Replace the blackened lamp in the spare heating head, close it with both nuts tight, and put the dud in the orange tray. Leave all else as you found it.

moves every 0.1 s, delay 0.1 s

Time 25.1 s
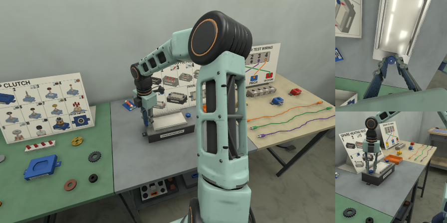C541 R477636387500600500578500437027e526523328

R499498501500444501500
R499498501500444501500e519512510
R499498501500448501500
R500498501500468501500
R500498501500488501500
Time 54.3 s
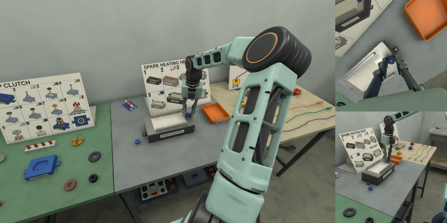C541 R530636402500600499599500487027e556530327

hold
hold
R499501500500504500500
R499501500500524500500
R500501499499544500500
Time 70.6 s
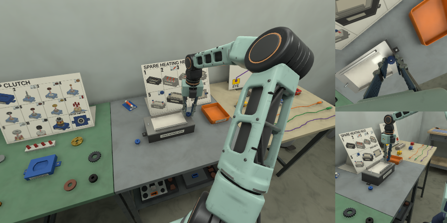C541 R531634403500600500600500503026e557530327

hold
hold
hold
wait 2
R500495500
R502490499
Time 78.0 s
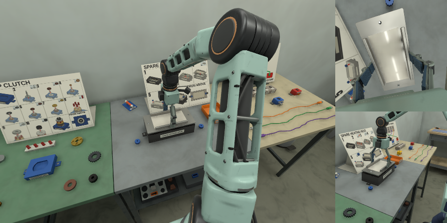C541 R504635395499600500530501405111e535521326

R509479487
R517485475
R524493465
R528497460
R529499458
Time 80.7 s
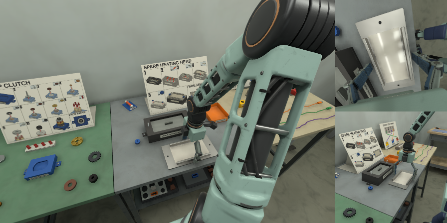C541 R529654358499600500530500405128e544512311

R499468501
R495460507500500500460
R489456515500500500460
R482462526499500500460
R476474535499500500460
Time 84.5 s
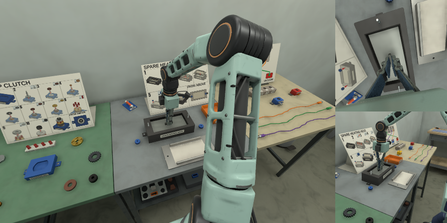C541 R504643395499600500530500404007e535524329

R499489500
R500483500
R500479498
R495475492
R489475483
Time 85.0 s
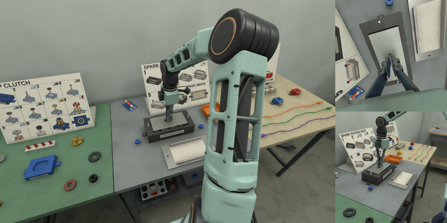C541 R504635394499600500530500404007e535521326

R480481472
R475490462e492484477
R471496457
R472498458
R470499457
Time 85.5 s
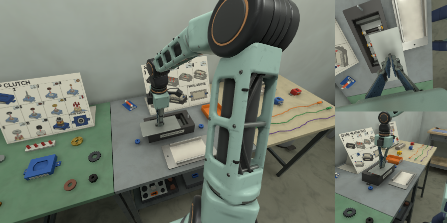C541 R491628376499600501530501404007e531512314

R471500457
R472503458
R472507459
R474517462
R478528468
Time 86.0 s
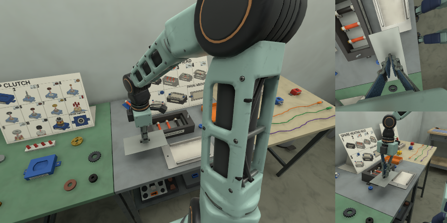C541 R476630354499600501530501404007e524507303

R486539478
R493542488
R497535495500500500500
R499525499
R500514500
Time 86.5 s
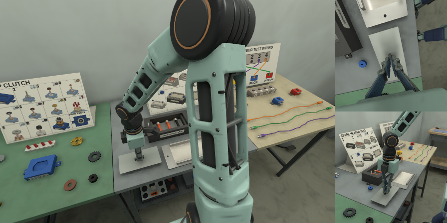C541 R470650345499600500530500405007e517512312

R501507500
hold
hold
hold
R500500500500500499520
hold
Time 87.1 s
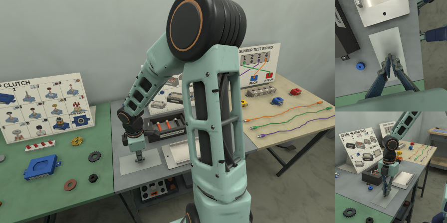C541 R470653346499600500530501404007e515514315

hold
R500500500500500500500
R500499500
R500495500
R500488500500501500500
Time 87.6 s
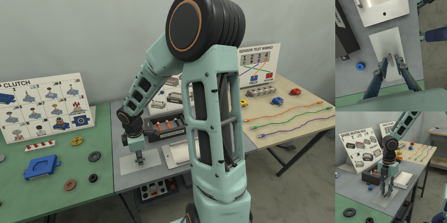C541 R470652346500600500530500404027e515514315

R500477501500503500500
R502467503500508500500
R508461509500517500500
R515460518500525500500
R523469527499529500500
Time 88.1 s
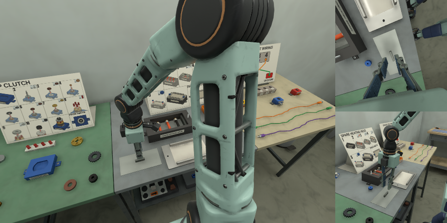C541 R472639347499600501516501401027e519508305

R529480535499530500500
R533492539499530500500
R534497540500531499500
R534500540500530499500
R534501540500529499500e510509519
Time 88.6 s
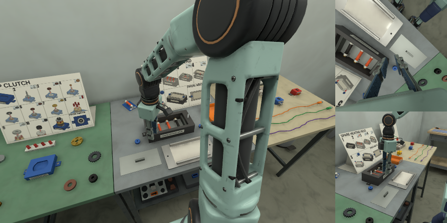C541 R487629365499600500461500408027e523507304

R534501539500529500500
R534500539501530500500
R533501539501529499500
R534504539500529499500
R530512535500527499500
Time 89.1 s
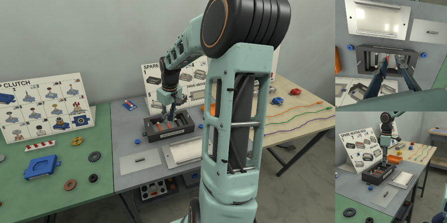C541 R505629386500600500419500442027e528513315

R525519529501522499500
R515523518501513500500
R506521507501504500500
R501515501
R499508499
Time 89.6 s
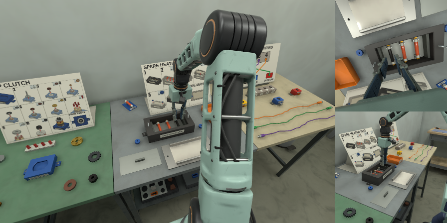C541 R516638399500600500404500471027e529521326

hold
R500500500
hold
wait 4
R500505500
R500511499
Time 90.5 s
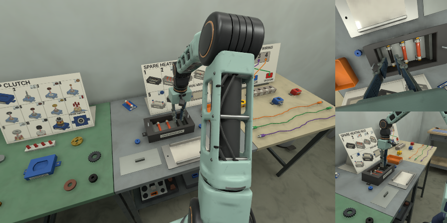C541 R516640398500600501405500470027e529522327

R500517499
R500519500
R500514500
R500507500
R500503499
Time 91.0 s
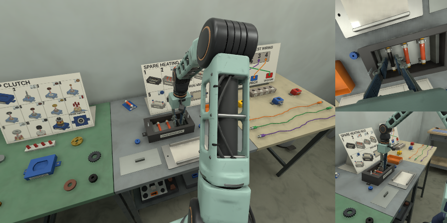C541 R516648398500600500405500470027e529525330

hold
hold
R500499500500500500482
hold
hold
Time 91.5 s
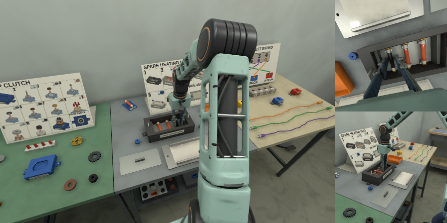C541 R516648398500600501405500470027e529525330

hold
hold
hold
hold
hold
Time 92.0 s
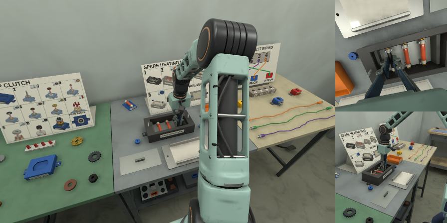C541 R516648398500600501405500470013e529525330

hold
R500500500500500500496
R500500500500500500504
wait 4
R500495500
R500489500
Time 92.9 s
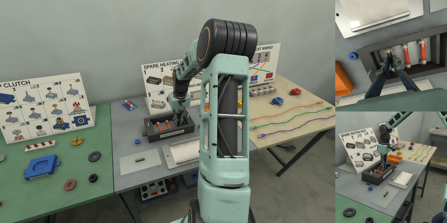C541 R516648398500600501405500470013e529525330

R500479500
R501472501
R508466504
R518464508
R532474515
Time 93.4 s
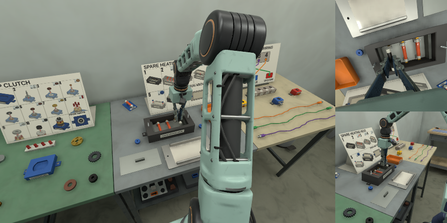C541 R518636399500600501405500470013e530520325

R543485520
R549495523
R551499524
R551501523
R550502523
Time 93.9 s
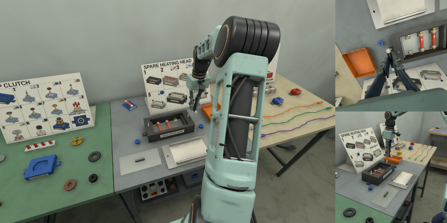C541 R540628409500600500404500470013e539525329

R551502523e524524515
R550505523
R546514520
R539524518
R524527512
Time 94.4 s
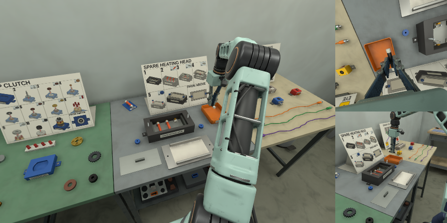C541 R567631421500600500404499470013e551539338

R511525505
R503517502
R500509500
hold
hold
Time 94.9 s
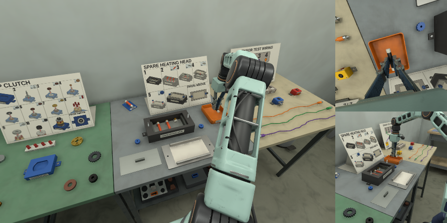C541 R574642424500600500404500470013e554548342

hold
hold
R500504500
R500509500
R500516500
R500520500
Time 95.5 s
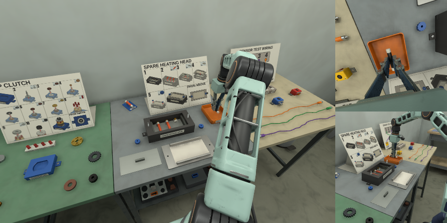C541 R574644424500600500404500470013e554549342

R500519500
R500515500501500500500
R500509500
R500504500
R500502500
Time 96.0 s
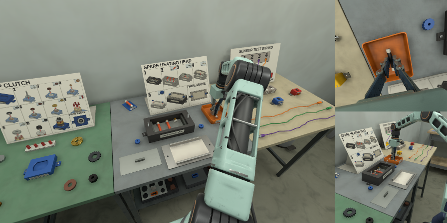C541 R574652424500600501405500470013e555552344

hold
hold
R500501500
R500500500500500500515
hold
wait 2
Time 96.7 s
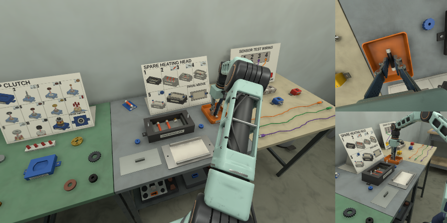C541 R574652424500600501404501470025e555552344

R500499500
R500494500
R500487500
R499475501
R496464500501499501503
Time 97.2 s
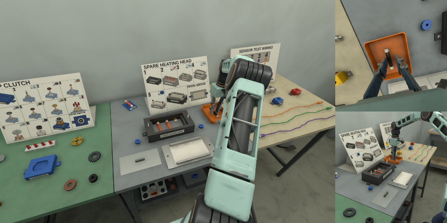C541 R574648424500600501404501470028e554550343

R486459497502497501500
R474460493503496501500
R460471490504495501500
R452483488504495502500
R448493488504495502500
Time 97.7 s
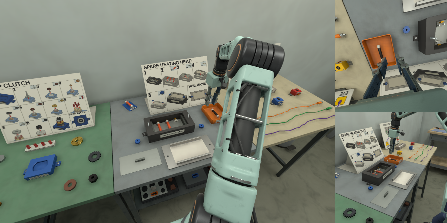C541 R560630421498600507407501464031e550535335

R448498489504495502500
R447500490504494503500
R447499491504494503500
R447499493504495502500e487489491
R446500494504495502500
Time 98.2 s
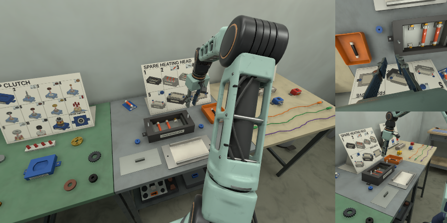C541 R532629415494599515411501455031e540523327

R447500495503495503500
R447500497503495503500
R446500500504494503500
R446500501504494503500
R447499504504495503500
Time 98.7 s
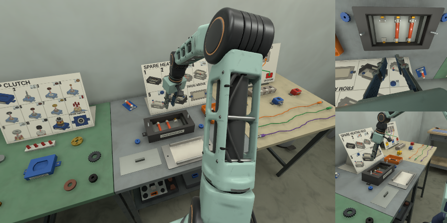C541 R502629414487597521416501446031e532520325

R448500506504495503500
R448500510504495503500
R448500513504495504500
R448500517504494504500
R449500520504494504500
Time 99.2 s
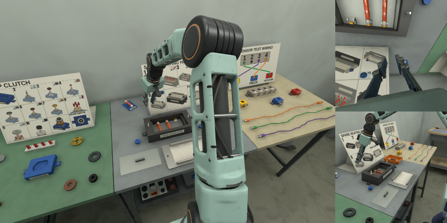C541 R474629420480594526421500438031e522524329

R453500524504495503500
R455500528504495503500
R457503532504496503500
R462507535503498503500
R469516534
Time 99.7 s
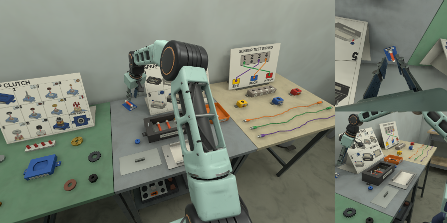C541 R449629434473592529427500432031e510538340

R477525529
R487529519
R496525508
R501515502501500500500
R501507501
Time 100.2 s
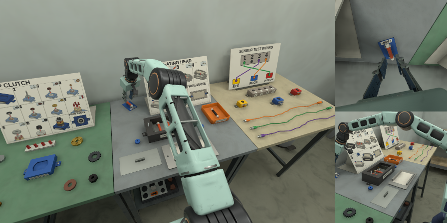C541 R440642444472591529427500431031e500558348

R500503501
hold
hold
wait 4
R500505499500499500500
R501510498500498500500
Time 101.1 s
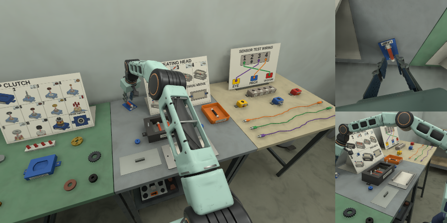C541 R440643445472591530427500431031e500559349

R501515499
R500517500500499500500
R500513499
R500507500
hold
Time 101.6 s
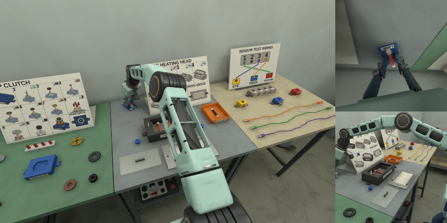C541 R440650444471591529429500430031e501562350

R500501500
R500500499500500500478
hold
hold
hold
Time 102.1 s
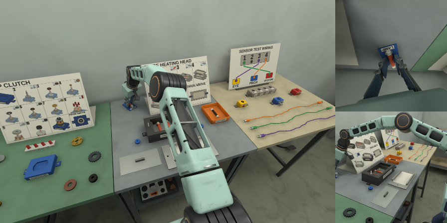C541 R441650444471591529429500430018e501562350

hold
hold
R500500500500500500496
R500500500500500500504
hold
hold
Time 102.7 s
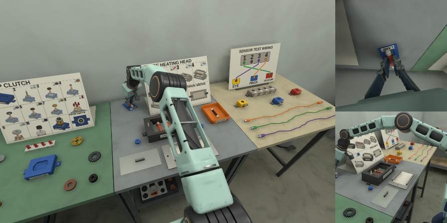C541 R441650444471591529429500430013e501562350

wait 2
R500494500
R500486500
R502472498
R506461495
R516458486
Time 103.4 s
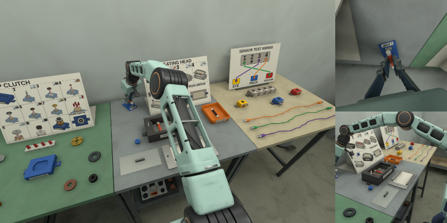C541 R441642444471591530429500430013e502558349

R526463477500501500500
R535476470500504500500
R541488466499507500500
R543496465498509500500
R545499466498510499500e523466472
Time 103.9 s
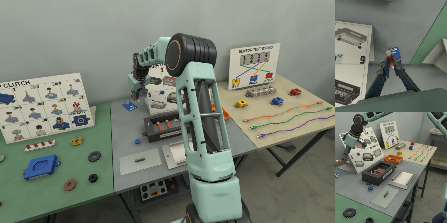C541 R456628431473591532425501434013e514533337

R546500467499510499500
R547501469499510500500
R548500470499510500500
R549500472499510499500
R549500474499510499500
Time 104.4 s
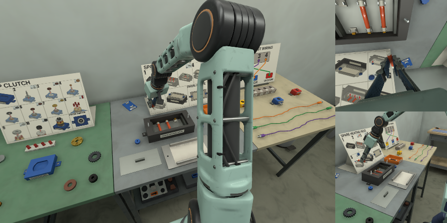C541 R483628412479591537413500451013e525517321

R550501475499509499500
R552502477499510500500
R551506479499510500500
R543518484499507500500
R531529489499505499500
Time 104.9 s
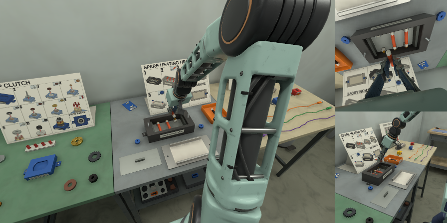C541 R511630399486591539405500467013e532509308

R517532494
R506528497500501499500
R501519499
R500510500
hold
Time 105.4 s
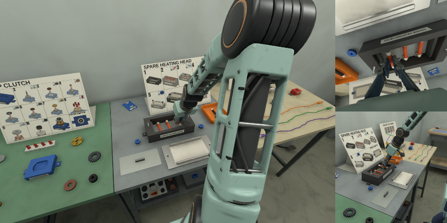C541 R517644397488591539404500470013e536513314

hold
hold
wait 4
R499503500
R498506500
R499508500
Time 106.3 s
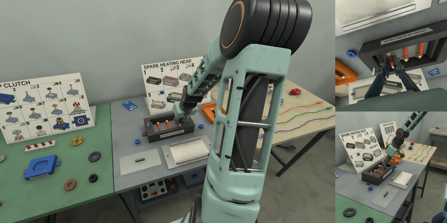C541 R517645397488591539404500470013e535513315

R500508500
R500509500
R500508500
R500506500
R500505499
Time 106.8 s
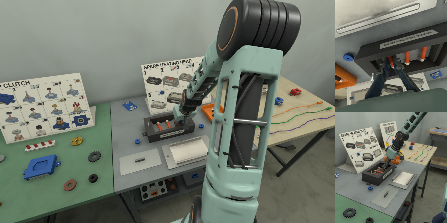C541 R516649397488591539404500470013e535515318

hold
hold
R500502500
R500500500
hold
hold
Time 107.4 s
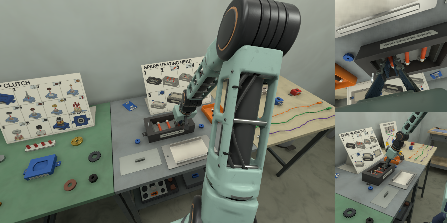C541 R516649397488591540404500470013e535515318

hold
R500500500500500500514
hold
hold
hold
R500497500
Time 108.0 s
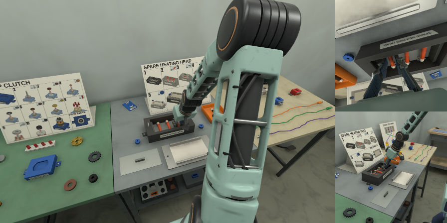C541 R516649397488591540404500470027e535515318

R500492500
R500482500
R500470501
R496463496499495500500
R488464487496486499500
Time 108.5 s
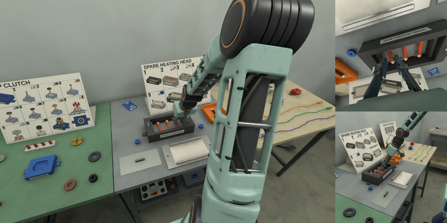C541 R517642397488591540404501471027e535512312

R480471478494478498500
R471483469493472497500
R465492462493468495500
R463498460494467494500
R464500461494467494500
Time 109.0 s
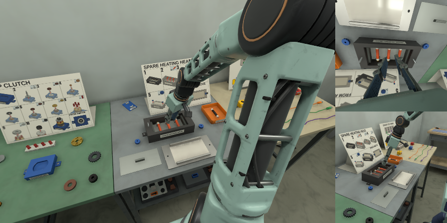C541 R504629383481595524425501434027e537507302

R464501460494467494500
R465501460496468493500
R465501460497467492500
R464503460497467492500
R466507462498468492500
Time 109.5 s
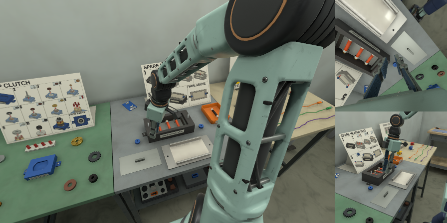C541 R485629362486599505476501403027e531506301

R470516466500470492500
R475526472501472493500
R484530482500480495500
R493528491500491498500
R498521497
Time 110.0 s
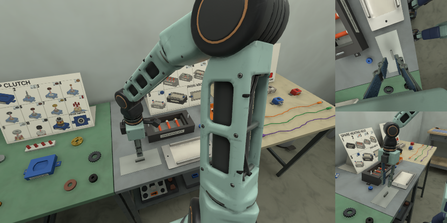C541 R471639346500600500528500404027e523509309

R500511500
R500504500
hold
hold
hold
